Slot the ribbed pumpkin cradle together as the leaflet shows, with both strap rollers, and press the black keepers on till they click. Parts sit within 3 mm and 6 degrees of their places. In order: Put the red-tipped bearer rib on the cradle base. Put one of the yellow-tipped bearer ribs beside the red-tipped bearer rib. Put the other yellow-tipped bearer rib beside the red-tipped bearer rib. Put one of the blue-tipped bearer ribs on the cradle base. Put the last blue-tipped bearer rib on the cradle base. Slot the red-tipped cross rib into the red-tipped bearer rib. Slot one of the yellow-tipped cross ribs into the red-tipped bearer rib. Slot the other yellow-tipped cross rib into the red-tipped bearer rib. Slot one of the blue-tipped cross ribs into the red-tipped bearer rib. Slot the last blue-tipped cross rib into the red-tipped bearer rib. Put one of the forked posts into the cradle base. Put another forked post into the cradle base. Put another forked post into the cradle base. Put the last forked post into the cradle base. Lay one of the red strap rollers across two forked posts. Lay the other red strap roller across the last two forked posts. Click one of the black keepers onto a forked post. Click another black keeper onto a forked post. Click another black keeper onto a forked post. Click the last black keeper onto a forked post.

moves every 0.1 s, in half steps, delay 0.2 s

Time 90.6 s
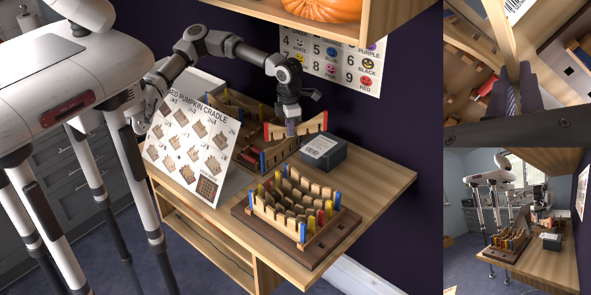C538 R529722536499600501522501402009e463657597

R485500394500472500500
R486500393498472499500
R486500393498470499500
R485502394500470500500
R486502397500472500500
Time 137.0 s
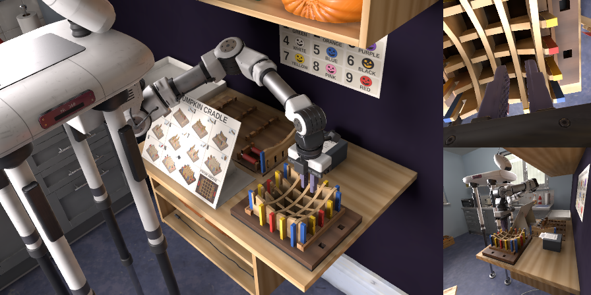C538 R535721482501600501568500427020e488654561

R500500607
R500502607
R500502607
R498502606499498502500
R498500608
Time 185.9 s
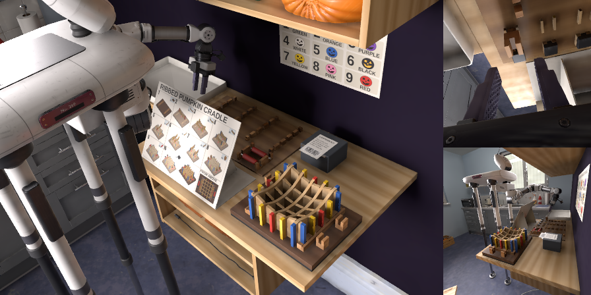C538 R447730629475594476569500427039e381655611

R489536490
R495522493
hold
hold
hold
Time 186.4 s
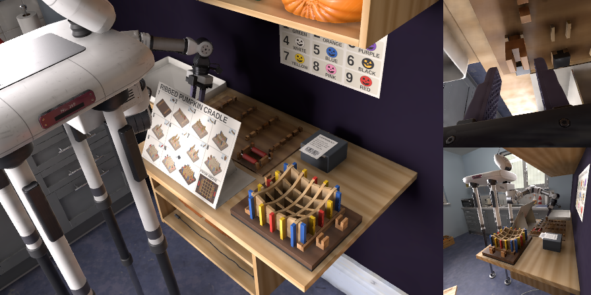C538 R445739627474594476569500427039e379658612

R497510496
R494522495500502500500
R492530494
R493530492
R495524493
R496516496
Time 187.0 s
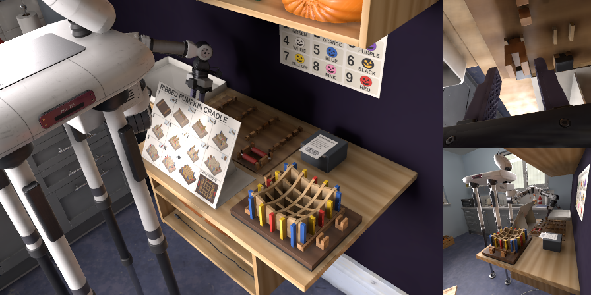C538 R443744626474594476568500427039e378661612

R496510498
hold
hold
hold
R500500500500500500462
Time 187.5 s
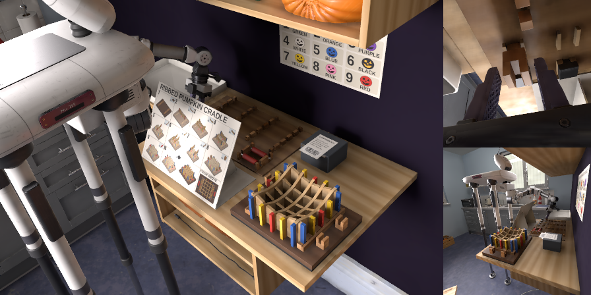C538 R443747625474594476568500427039e377662613

hold
hold
hold
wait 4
R503488504
R507470508
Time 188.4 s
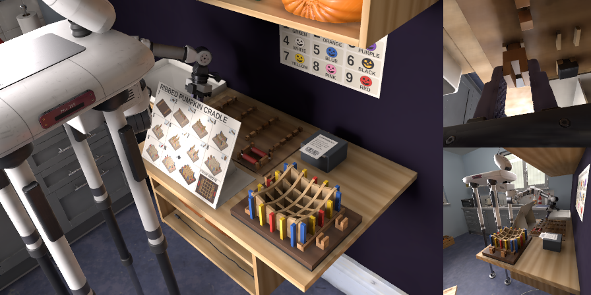C538 R443747625474594476568500427025e377662613

R513448513
R521424517
R527406522
R529400523
R535404511
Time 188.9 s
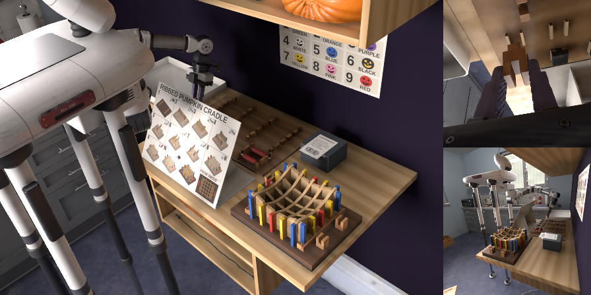C538 R446734628474594477568500427025e379657612

R549416486
R561440459500500500500
R567470433
R568490418e538510512
R567498415e539528520
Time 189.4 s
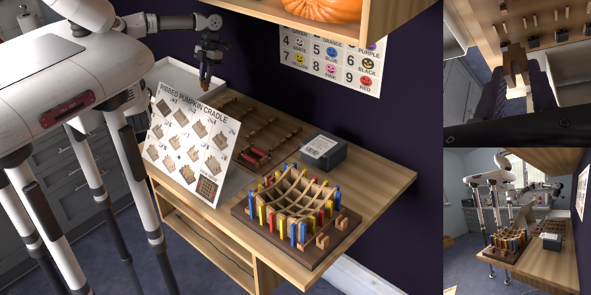C538 R460713623474594477568501427025e390646611

R565500414e546520516
R566500412
R568500413
R568500413
R566500412e570524508
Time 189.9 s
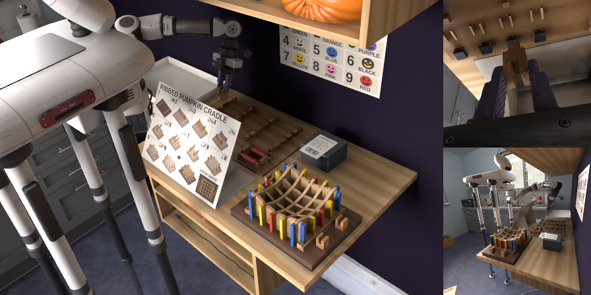C538 R478713600474594477568501427025e404649614

R566500412e572530507
R567502415
R567500415
R562500410
R559500409
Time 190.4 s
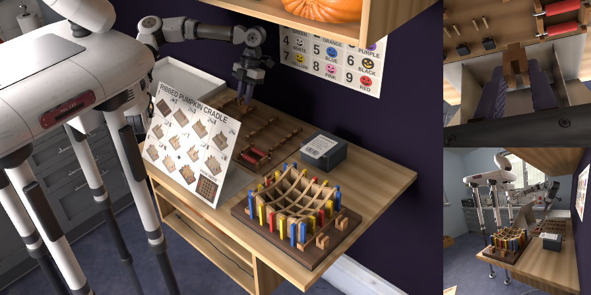C538 R496713577474594477568501427025e425652613

R552500405
R539500399e568502476
R523500395e563522482
R509500393e555524483
R495500393
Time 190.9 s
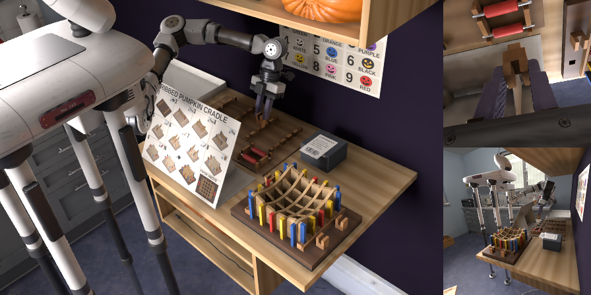C538 R508713551474594478568501427025e445653607

R482500393
R475498394
R472498395e541494471
R468506397e548522475
R468516399e552528472
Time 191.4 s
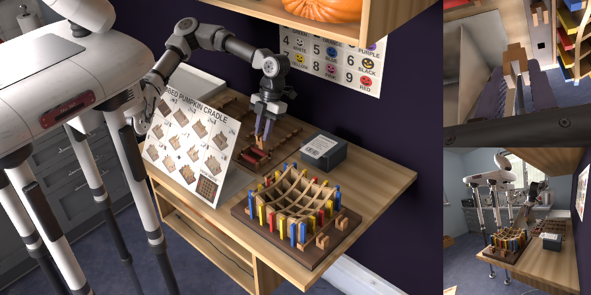C538 R504713522475594478568501427025e457652600

R470538416
R470564443
R474578467
R478572480
R485556486
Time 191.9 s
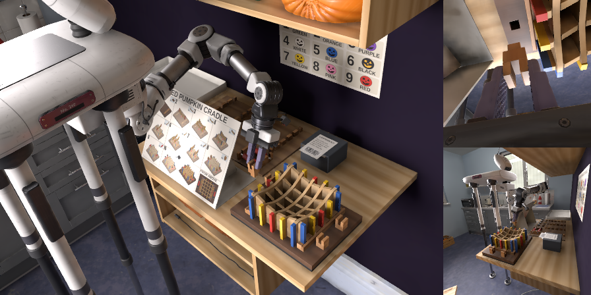C538 R496725503474594478568501427025e467659594

R489538490
R496522496
hold
hold
hold
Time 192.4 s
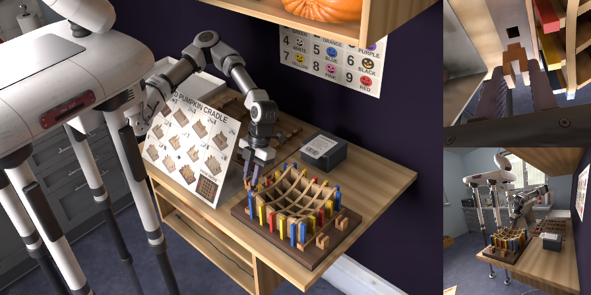C538 R494734501474594477568501427025e469662593

R500516500
R500532500
R500540500
R500538500500498500500
R500532500
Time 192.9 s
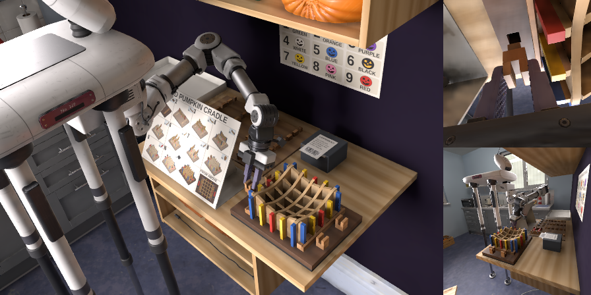C538 R494740501474594477568501427025e470664593

R500526500
R500522500
R500518500
R500510500
hold
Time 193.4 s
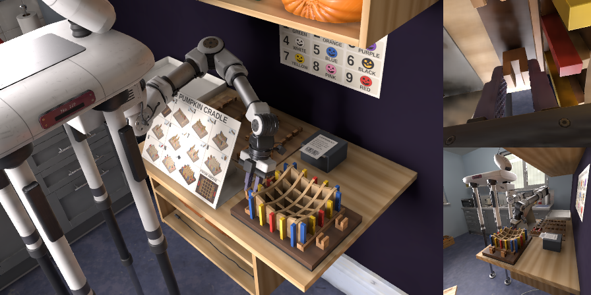C538 R494747501474594477569501427025e472668593

hold
R500502500500500500510
R500502500500500500507
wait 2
R504490502e498506504
R508472506e491492509
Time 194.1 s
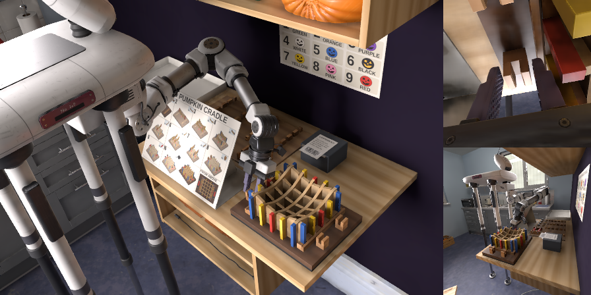C538 R494747501474594477569501427032e472668593

R513454518501504498500e487482509
R519440529500512496500e480476513
R517448538498520495500e476480517
R511474541500528491500e478490518
R507494544501534489500
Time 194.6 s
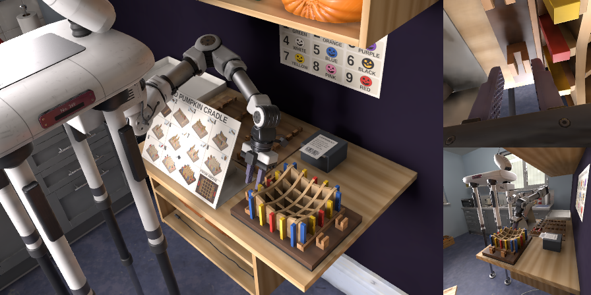C538 R497737506475594478564499423032e467664596

R505500543498536490500
R506502541500536491500
R508502542500536491500
R507502544500536491500
R505502543500536491500
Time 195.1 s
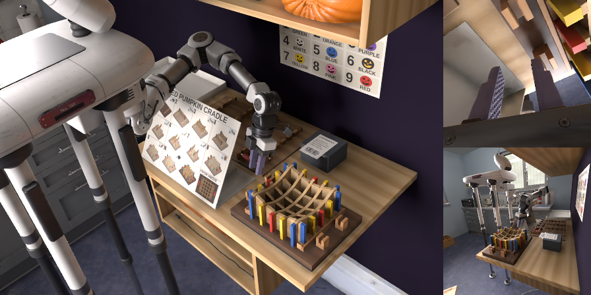C538 R499735517478596485537494407032e462665600

R505500543502536492500
R508500542502534492500
R508500542502534492500
R505500543503536495500
R505500543503536495500
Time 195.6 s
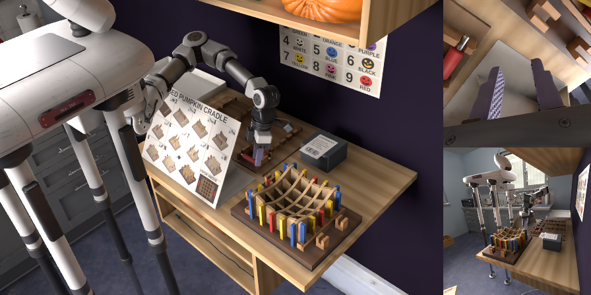C538 R501735528481598492505493400032e457665604

R507500544503536495500
R506500541503536495500
R506500541502536496500
R505502543502536496500
R507502544504536497500
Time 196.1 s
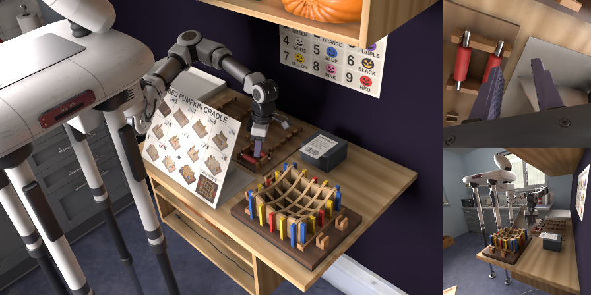C538 R502735540485599499471495404032e452666607

R508500542504536497500
R506500541504536497500
R505502543504536497500
R505506543504534500500
R505520536504528500500
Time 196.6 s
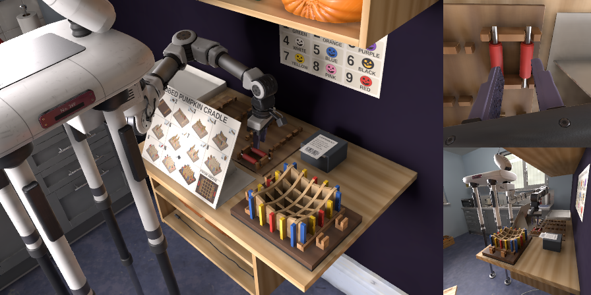C538 R504735550488599506443498418032e448666610

R501542525503520499500
R496548516
R496538509500504500500
R498522504
R500510500
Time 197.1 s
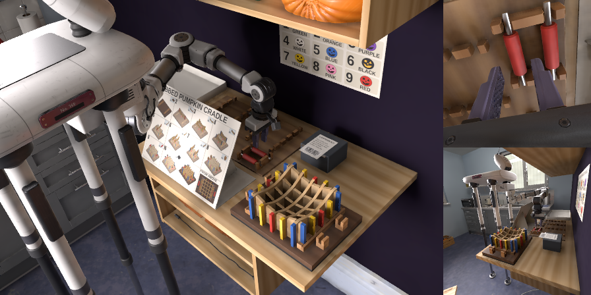C538 R504743558490599510427500432032e445669612

R500502500
hold
hold
R499512502500498500500
R499526502e501522503
R498532504500498500500
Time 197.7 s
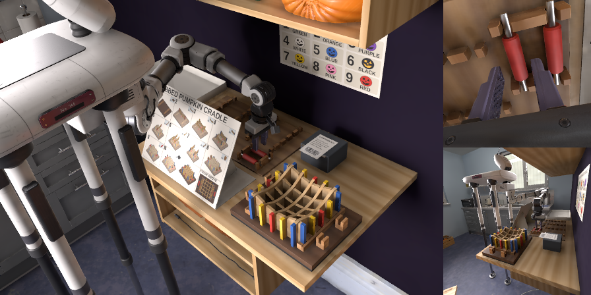C538 R504746559490599510426500432032e445671612

R498532504
R498526504
R497518501
R499510502
hold
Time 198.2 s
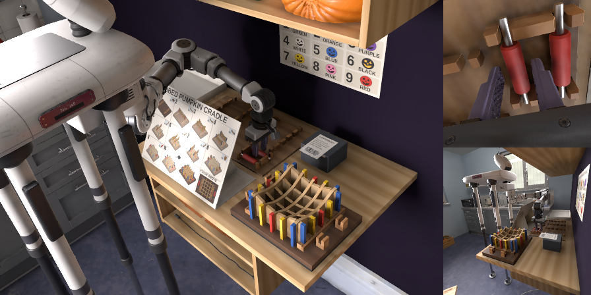C538 R503753559490599510427499432032e445676613

R500500500
hold
R500500500500500500468
R500500500
hold
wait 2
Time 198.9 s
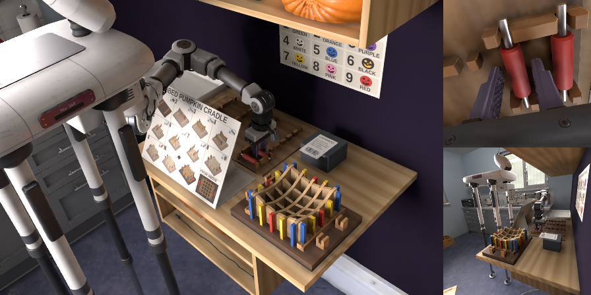C538 R503754560490599510427500432030e445676613

hold
R500496500
R502478496
R504456496
R508428493
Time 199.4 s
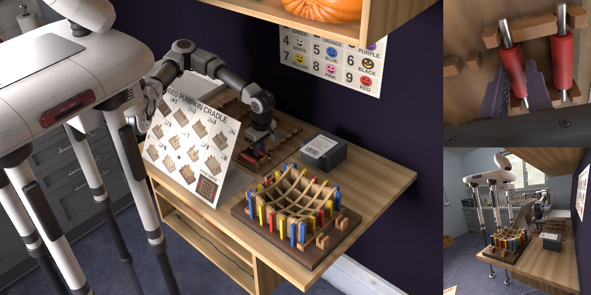C538 R503752559490599510427499432019e445675613

R509404491
R512392484500498500500
R514396476500494500500
R523418453500482500500
R534442432501472498500
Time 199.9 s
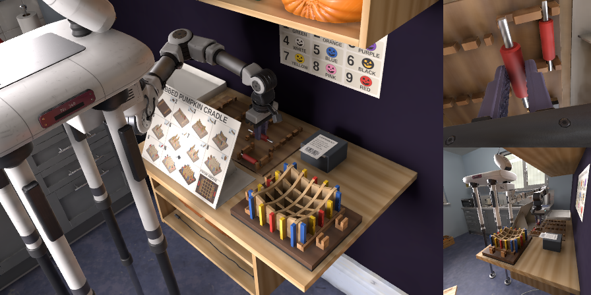C538 R506731556490599510428500431019e445665611

R537470420501466498500
R536490418499462497500
R536500418499462497500
R537502416499462497500
R537502416499462497500
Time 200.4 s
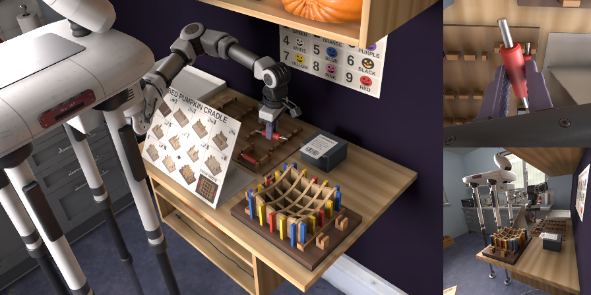C538 R516720536489599507453501412019e462657598

R536500418499462497500
R536498418499462497500
R537500416500462500500
R537500416500462500500
R536500418501462498500
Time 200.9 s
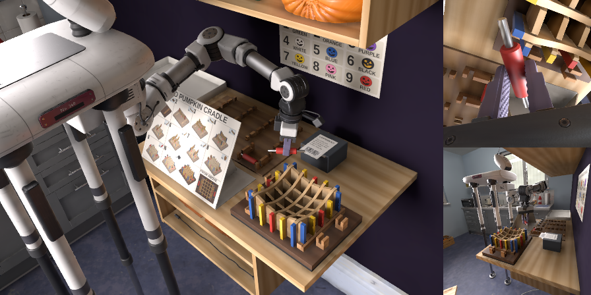C538 R526721513488599504487502401019e477656582

R536498418499462497500
R537500416498462499500
R537500416500462500500
R536500418500462500500
R536500418500462500500
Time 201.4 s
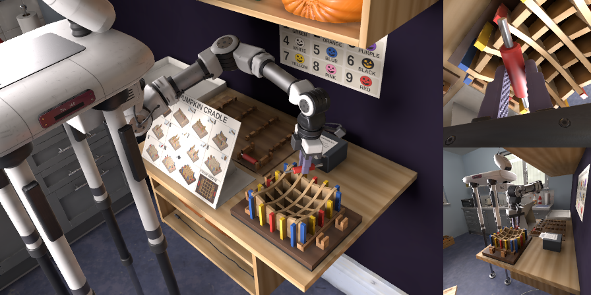C538 R535721493488599500519502402019e487656567

R536500418499462502500
R536500418499462502500
R536502418500462500500
R533512420502464501500
R527528428501468503500
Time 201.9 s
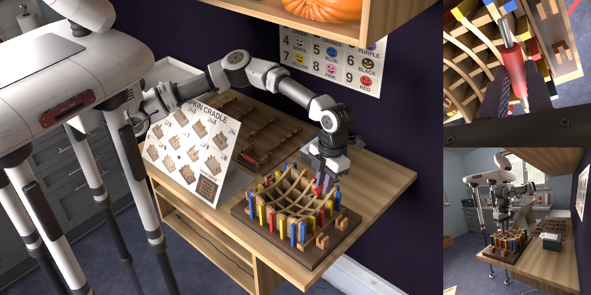C538 R546721469488599496555503417019e495659540

R513548451500478500500
R502560479
R496550496
R496534500
R498516499
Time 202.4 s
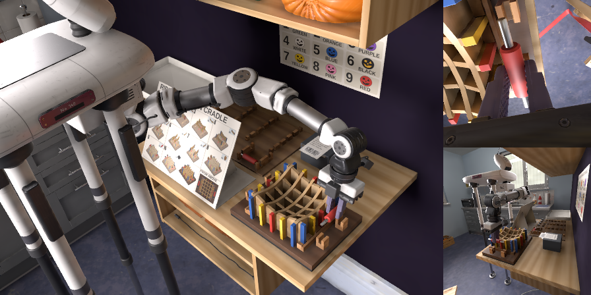C538 R549732458488599494568504427019e497667529

hold
R500500500
hold
R500502500
R500516500
R500534500
R500542500
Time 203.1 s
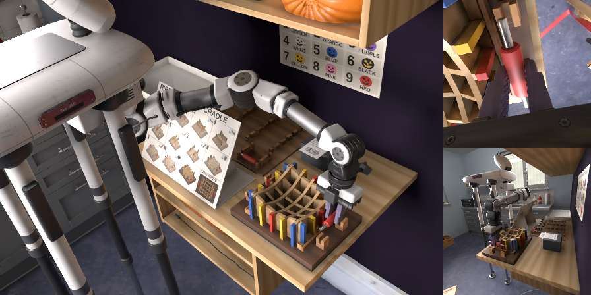C538 R549736458488599494568504427019e497668529

R500542500
R499536502
R500528500
R502522501
R500518500
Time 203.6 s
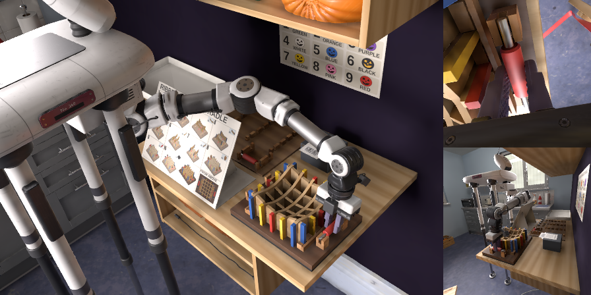C538 R549746458488599494568504427019e498673529

R500512500
hold
R500502500500498500500
hold
R500500500500500500500
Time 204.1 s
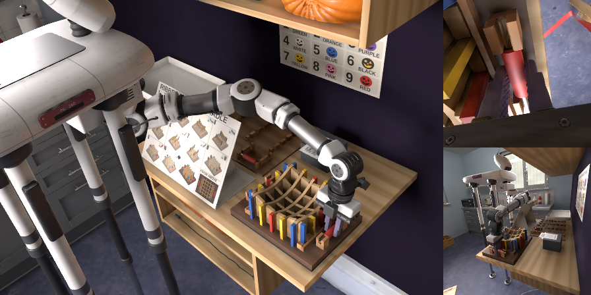C538 R549748458488599494568504427019e498675529

hold
R500502500500500500510
R500502500500500500507
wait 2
R500496500
R504478502
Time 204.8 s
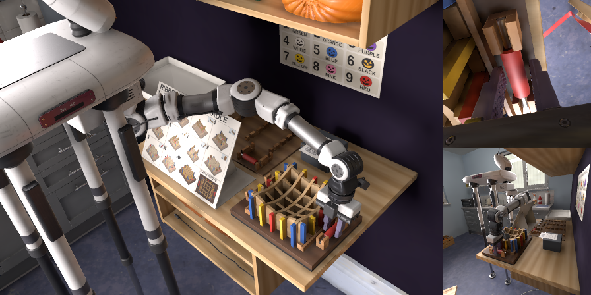C538 R549748458488599494568504427026e498675529

R505456503
R509430504
R509410509
R505400518500506500500
R497406532500514500500
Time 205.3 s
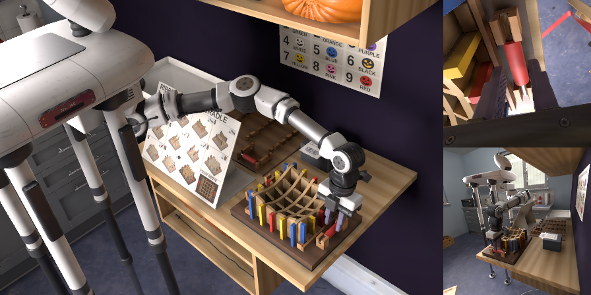C538 R550737459488599494568504427026e497668529

R482438549502524501500
R466472564502532501500
R458494571502536501500
R457498573500538500500
R458500571500538500500
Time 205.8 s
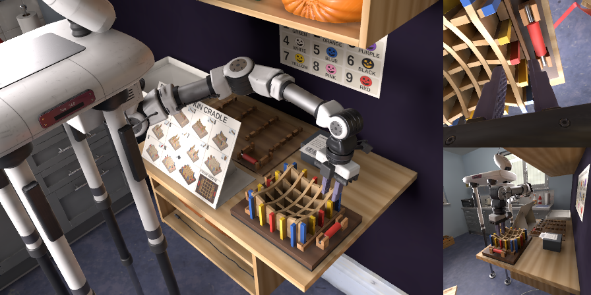C538 R546721471487599497553504415026e495659543

R458500571502538501500
R458500571501538503500
R455502572501538503500
R455500572501538503500
R458500571501536503500
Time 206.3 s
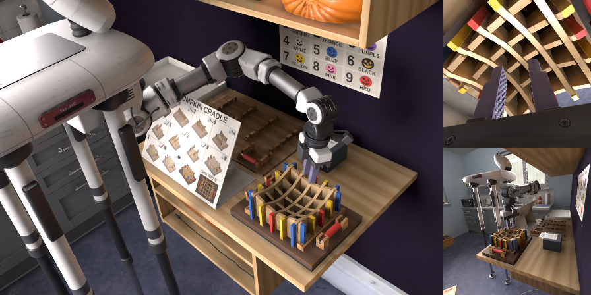C538 R534720490486599502521505402026e488656563

R458500571502536505500
R458500571502538505500
R458500571500538504500
R458500571500536504500
R458500571502536505500
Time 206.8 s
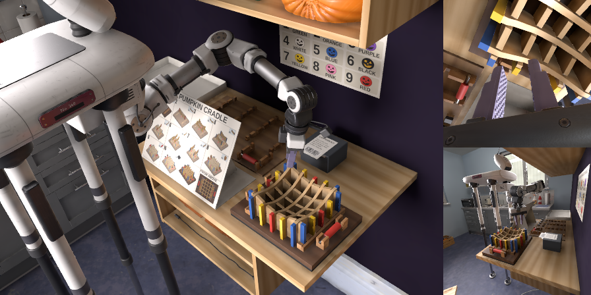C538 R523721509485599508486506401026e479655579

R458500571502536505500
R458500571499538506500e453510555
R455500572499538506500e452514552
R457500573501536507500e448508550
R458502571501536507500
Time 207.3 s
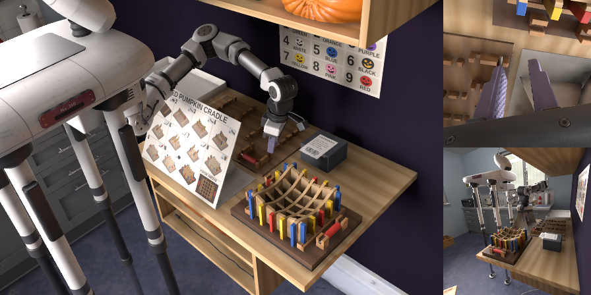C538 R512720526484598512456504410026e469655591

R457518568501534507500
R459540564501530507500
R469566549500518504500
R478586531
R484584519
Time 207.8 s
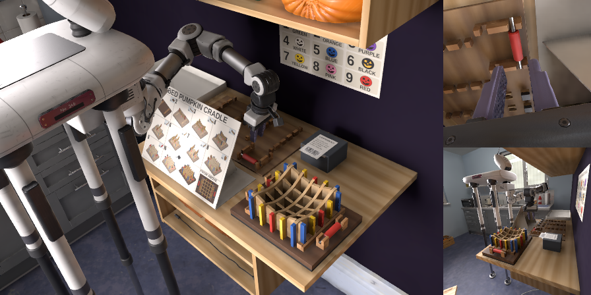C538 R500726546483597518428500430026e453661605

R488568512
R491548509
R493532505500500500500
R496514503
R500504500
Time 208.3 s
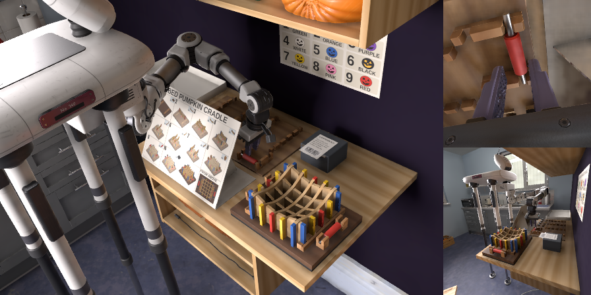C538 R496744550483597518428500431026e452669608

hold
hold
R499512502500502500506
R497524505
R495532506
R495532506
